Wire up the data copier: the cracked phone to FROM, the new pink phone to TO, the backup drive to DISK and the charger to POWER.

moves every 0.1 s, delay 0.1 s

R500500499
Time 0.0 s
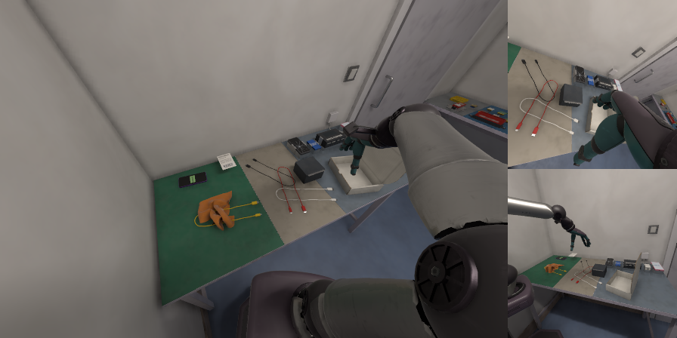C547 R581597354500600500510500600096t515488623i521606624m504606625r487607622l472604602e540529250

B501497504
B505489515
B510479530
B515468544
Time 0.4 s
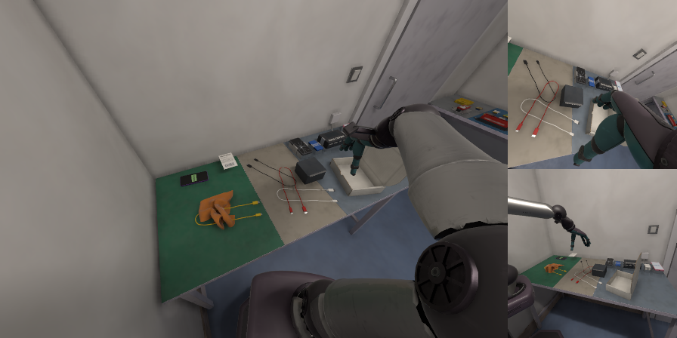C547 R581596354500600500510500600096t515488623i521606624m504606625r487607622l472604602e540529250

B520460556
B524454565
R501500501 B526451570
B526449572
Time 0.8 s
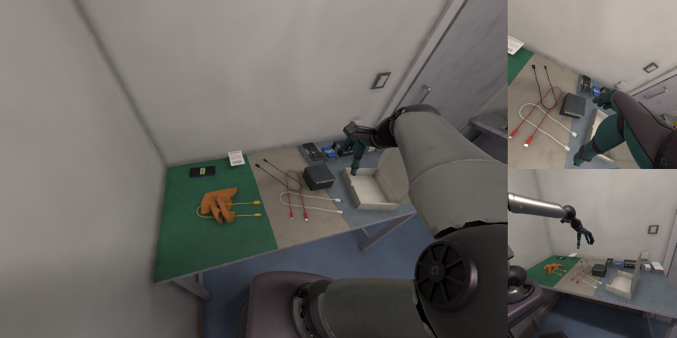C547 R581597354500600500510500600096t515488623i521606624m504606625r487607622l472604602e538529249

B526450572
B524453568
B522458560
B518465550
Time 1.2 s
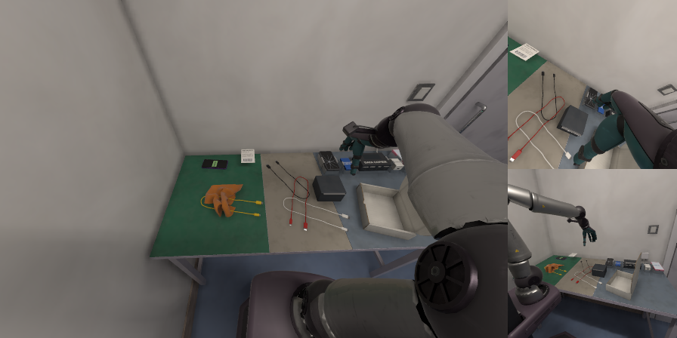C547 R581597354500600500510500600096t515488623i521606624m504606625r487607622l472604602e538529249

B513474538
B507484523
B502494509
hold
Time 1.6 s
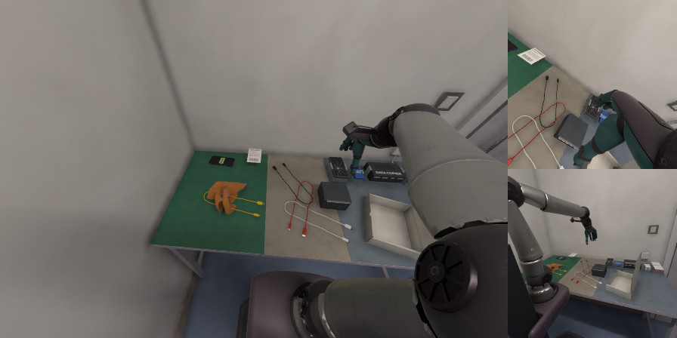C547 R581597354500600500510500600096t515488623i521606624m504606625r487607622l472604602e540529249

hold
hold
hold
hold
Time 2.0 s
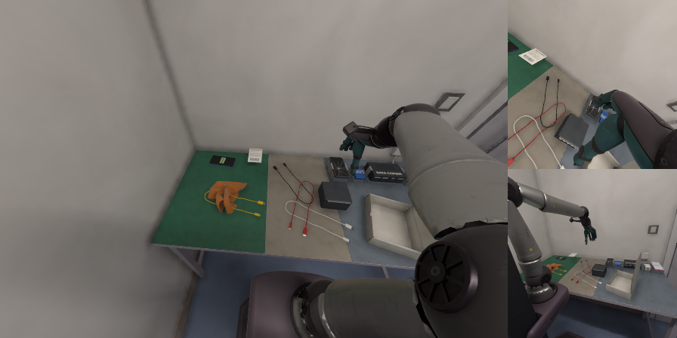C547 R581597354500600500510500600096t515488623i521606624m504606625r487607622l472604602e540529250

hold
R502500499500501500500t500501500i500499500m500499500r500499500l500499500
R512500496500507500500t500512501i500488501m500488500r500488500l500491505
R524501492500514500500t500511501i500487501l500492504
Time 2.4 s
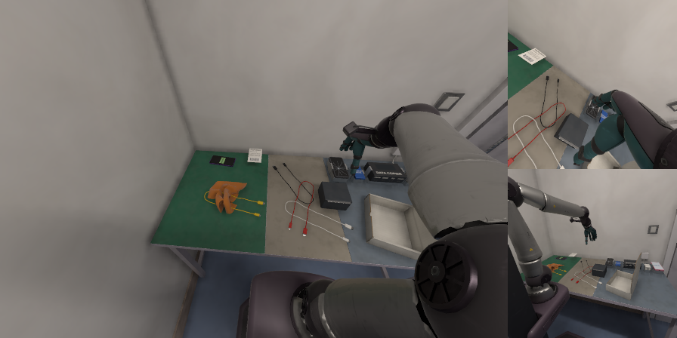C547 R581597354500600500510500599096t515489623i521604625m504606625r487606622l472603603e540529250

R541502486500524500500t500514501i500487501m500488500r500489500
R554503482500532500500t500513500i500488500m500488500r500488500l501489503
R564504479500538499500t500512500i500489500m500488500r500488500l500487502
R568504478501540499500t500505500i500491500m500489500r500488500l500494501
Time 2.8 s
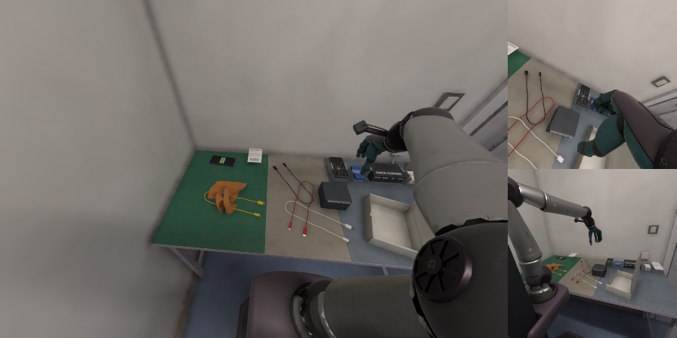C547 R594598350500600500536500593065t515507625i521586626m504588625r488589622l473589609e540529250

R570503477501541499500t500512500i500496500m500497500r500494500l500497499
R571503477500542499500t500503500i500498500m500496500r500497500l500500499
R571503477500542499500t500499500i500499500m500499500l500498500
R571504477500542499500t501514498i500490499m500493499
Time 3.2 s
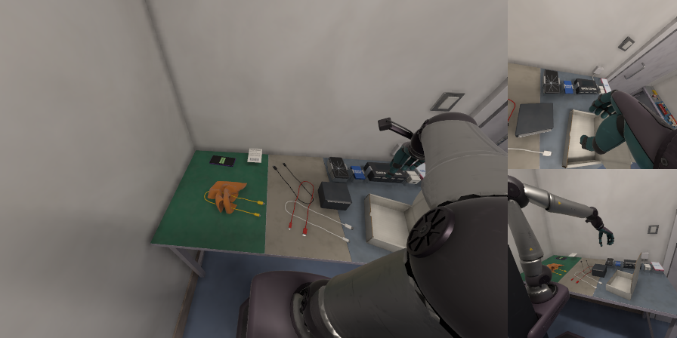C547 R616599343500600500574500568050t515515625i521580626m504581625r488580622l473583609e542528255

R571504477500543499500t500500499i500499500m500499500
R571504477500543499500t500499500
R571504477500543498500i500505500
R571504477500542498500
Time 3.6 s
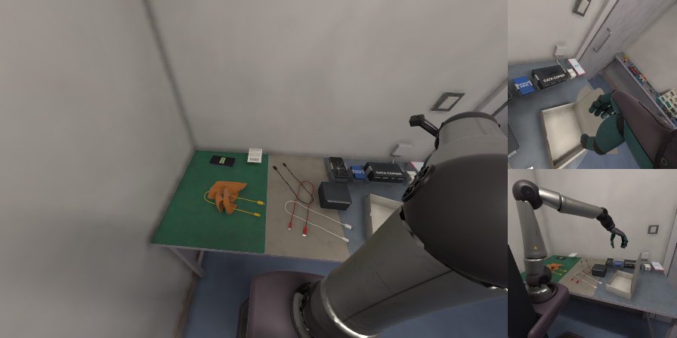C547 R639600336500600500596500527047t515516624i521578626m504579625r488580622l473582609e548529266

R569504477500541498500
R566504478500539499500
R556503481500534499500
R544502485500527499500
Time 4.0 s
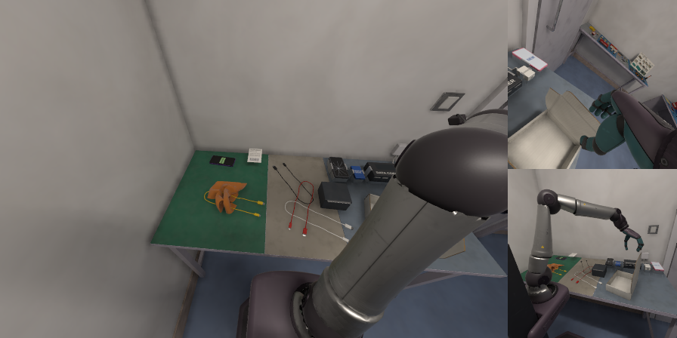C547 R661602329501600500598499482049t515515624i521579625m504579625r488580622l473582609e558534282

R527501490500517499500
hold
hold
hold
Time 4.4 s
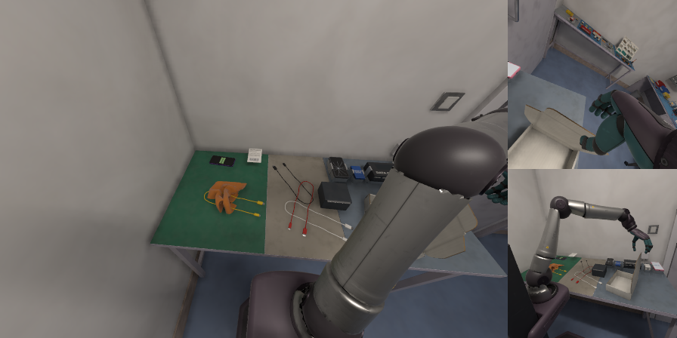C547 R670602326502600500593498463049t515515624i521579625m504579625r488580622l473582609e565539290

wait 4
R499499498
R499498497
hold
hold
